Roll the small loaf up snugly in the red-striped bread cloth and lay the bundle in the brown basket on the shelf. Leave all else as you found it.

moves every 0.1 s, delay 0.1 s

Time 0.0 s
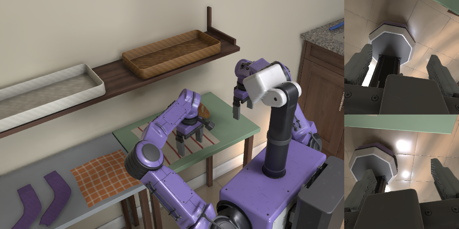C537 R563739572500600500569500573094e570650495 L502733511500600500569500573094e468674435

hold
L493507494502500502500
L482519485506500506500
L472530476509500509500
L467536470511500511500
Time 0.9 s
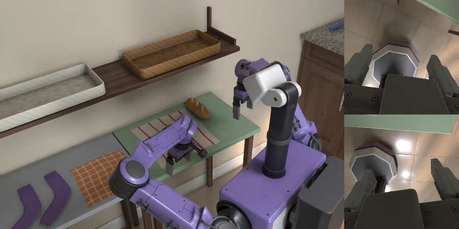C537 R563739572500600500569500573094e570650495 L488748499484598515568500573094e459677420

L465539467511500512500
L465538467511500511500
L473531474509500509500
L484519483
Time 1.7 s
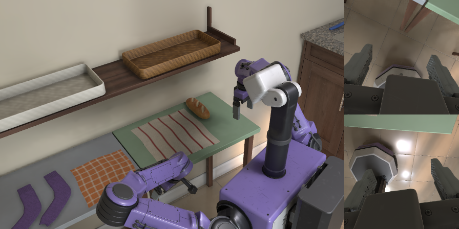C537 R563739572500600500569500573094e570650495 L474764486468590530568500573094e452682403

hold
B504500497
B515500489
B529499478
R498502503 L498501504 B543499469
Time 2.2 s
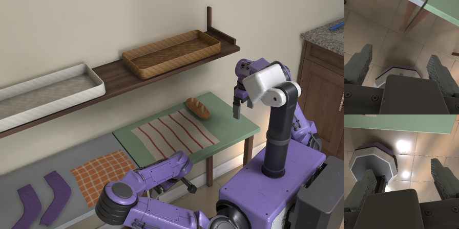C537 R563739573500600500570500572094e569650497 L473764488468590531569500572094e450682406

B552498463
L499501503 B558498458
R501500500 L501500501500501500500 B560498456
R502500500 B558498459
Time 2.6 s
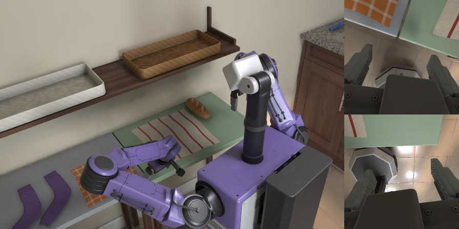C537 R564739589500600500577500564094e561650512 L465764514472590534577500564094e433682435

B552498462
L501500499500500500500 B542499469
L501499498 B529499479
R501498497 B514499490
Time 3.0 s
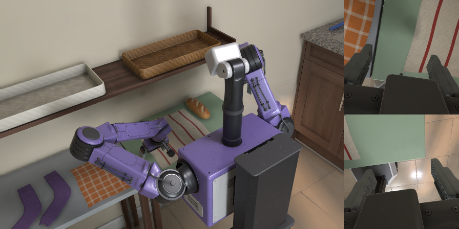C537 R566740606500600500584500555094e555650529 L460764543476590537584500555094e419682467

L501498496
R500498497
L500499498
hold
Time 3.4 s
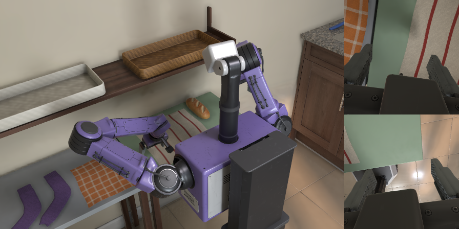C537 R567739607500600500585500553094e554650532 L459764546477590537585500553094e417682472

hold
hold
hold
R500500499 B500500500
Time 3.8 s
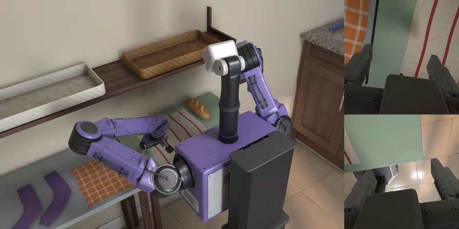C537 R566739608500600500585500553094e554650532 L459764546477590537585500553094e417682471

R499504498498500500500
R496511494495499500500e503500506
R493520487491498499500e507500512
R488530479487496499500e512500518
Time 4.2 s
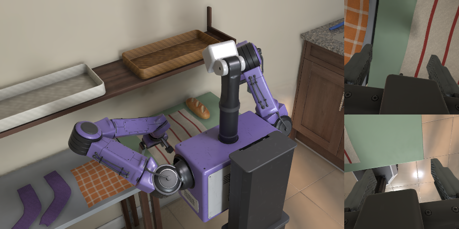C537 R566740607500600498584501554094e554650533 L459764546477590537585500553094e417682471

R484539471482494498500e516501526
R479545462478492498500e521504533
R475547454475490497500e525506539
R471546448474488498500e530510543
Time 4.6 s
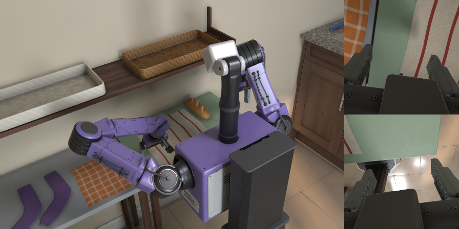C537 R562751599503598481582509557094e558650540 L459764546477590537585500553094e417682471

R468541443475485499500e535514546
R464535442477483500500e539519549
R461527444480481502500e544524550
R460518448484481504500e548530549
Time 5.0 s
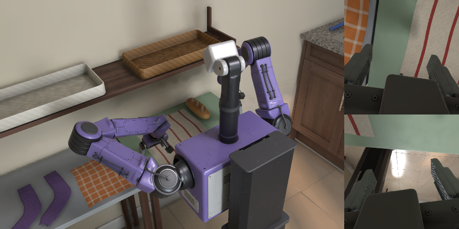C537 R552765582510589456573523564094e568654554 L459764546477590537585500553094e417682471

R461509456490482506500e553536547
R466503466497484507500e557541543
R473500480505488507500e560546538
R482500494514493506500e562550531
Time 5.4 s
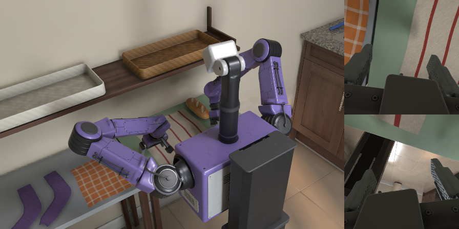C537 R541770566517583447557536574094e583664569 L459764546477590537585500553094e417682471

R490502508521500506500e561552523
R495502521527507506500e559551514
R497501532531513507500e556549507
R497498540534518509500e553546500
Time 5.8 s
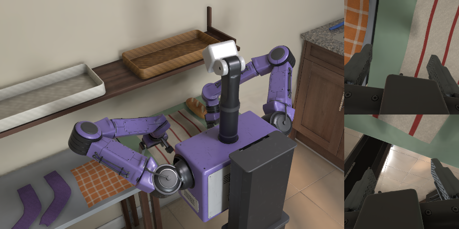C537 R536771566514592463552525582094e601680578 L459764546477590537585500553094e417682471

R497493545534523511500e548543495
R497488548533525514500e543540491
R499482548531527515500e539536488
R501478547529526515500e534531487
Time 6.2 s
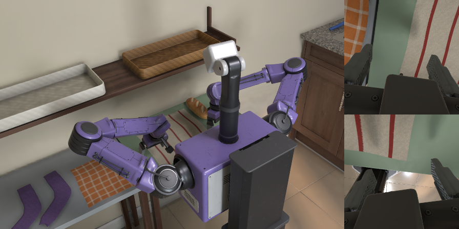C537 R535769579499600496567504574094e617694578 L459764546477590537585500553094e417682471

R504477543526525515500e528527486
R505477537522522514500e525521486
R506480530517518512500e519517488
R505483522513513509500e513512491
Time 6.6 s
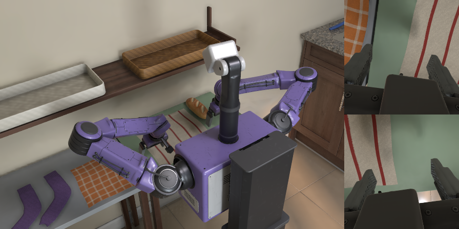C537 R536762593486595527585498553094e627703574 L459764546477590537585500553094e417682471

R504489514508509506500
hold
hold
hold
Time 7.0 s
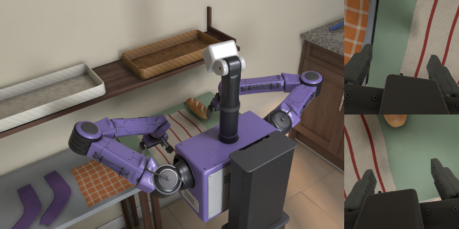C537 R537758598482590539591500542094e631706572 L459764546477590537585500553094e417682471

hold
R492504518500500500490
R484509536
R477513552
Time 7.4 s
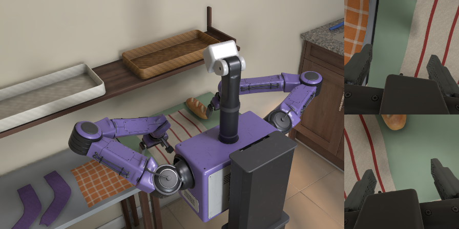C537 R536758601482590540591500541084e630706572 L459764546477590537585500553094e417682471

R474515558
R473515560501499500500
R473514560e461496522
R473514560e460500521
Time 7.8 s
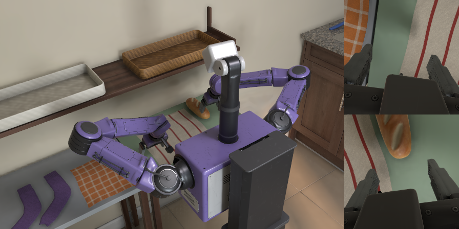C537 R528763619482590539591500542084e620702578 L459764546477590537585500553094e417682471

R474513558e461502519
R481510542
R489506524
hold
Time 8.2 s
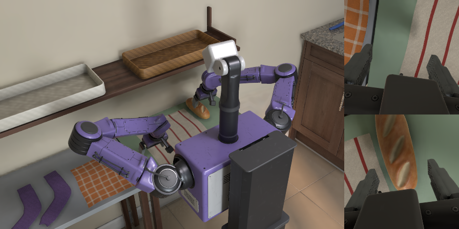C537 R520767635482590539591500542084e608702584 L459764546477590537585500553094e417682471

hold
hold
hold
hold
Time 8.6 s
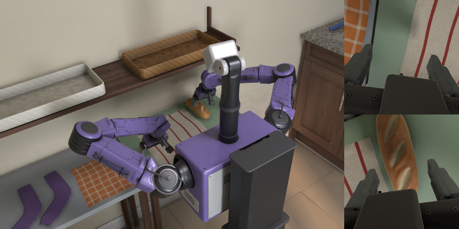C537 R520767636482590540591500542084e607702585 L459764546477590537585500553094e417682471

L500499502501500500500
R500499500 L499496509505501500500
L498492519510503499500e499500496
L496487530516506499500e499499493
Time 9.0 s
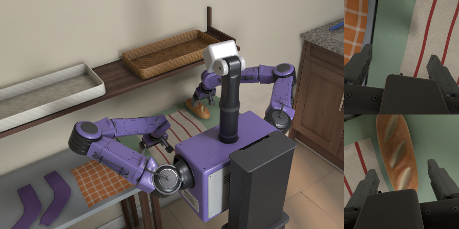C537 R520767636482590540591500542084e607702585 L459763548477589540585499553094e417682471

L496480540521508498500e499498491
L497473547525511498500e498498490
R500500500 L500465550529515498500e498497488
L504459550531520498500e497497485
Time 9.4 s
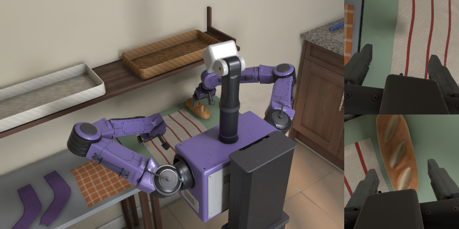C537 R520767636482590540591500542084e607702585 L458756562484576563590485541094e417681468

L509454545532525498500e497497483
L515454536530529499500e496498481
L519457524526533500500e496499480
L522465510521537503500e497500480
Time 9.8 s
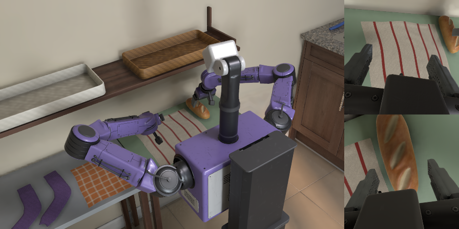C537 R520767636482590540591500542084e607702585 L460744574503554584596476512094e416680465

L522476496515539506500e497500479
L520490482508540509500e497501479
L514505471502538512500e497502480
L506518463496536515500e497502481
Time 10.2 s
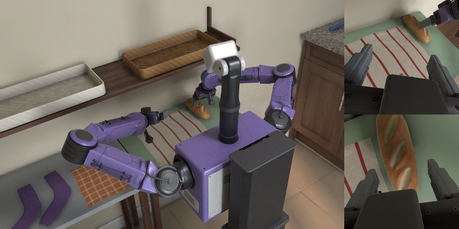C537 R520767636482590540591500542084e607702585 L467736574535541584594483469094e416680458

L495529457491533518500e498502482
L485537454486528521500e498502484
L476540454484523522500e499501486
L470538457483518521500e499501488
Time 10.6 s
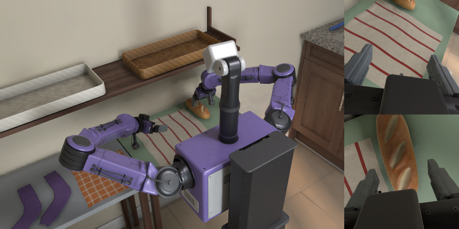C537 R520767636482590540591500542084e607702585 L466744561553556564579495439094e415681452

L467534462484514520500e500501490
L469529468486511517500e500500492
L474522475489508514500e500500495
L481515483492505510500e500499497
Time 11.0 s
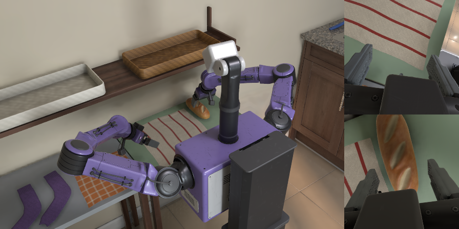C537 R520767636482590540591500542084e607702585 L457755549548575545569499428094e414681448

L489508490
hold
hold
hold
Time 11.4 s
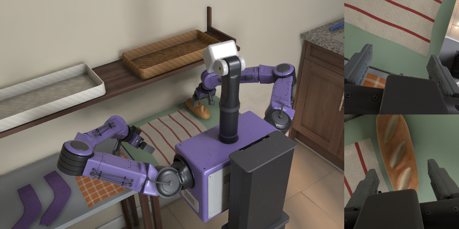C537 R520767636482590540591500542084e607702585 L453758545544581539567500426094e414681448

hold
R495511509500496500500
R490522517499493500500
R489533520499493500500
R491536517
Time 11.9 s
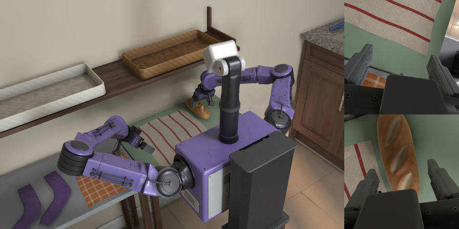C537 R517772640480590538588500547084e603704586 L453758545544581539567500426094e414681448

R494534511
R497527506e491512504
R499518503e496509502
Re499507501
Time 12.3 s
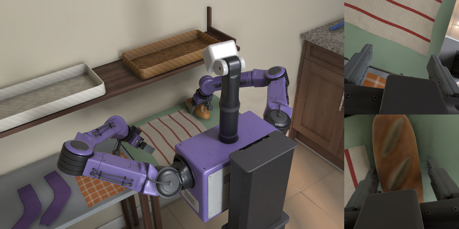C537 R516781643479590538588500548084e600706587 L453758545544581539567500426094e414681448

hold
hold
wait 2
R499500502500500500497
R498497503
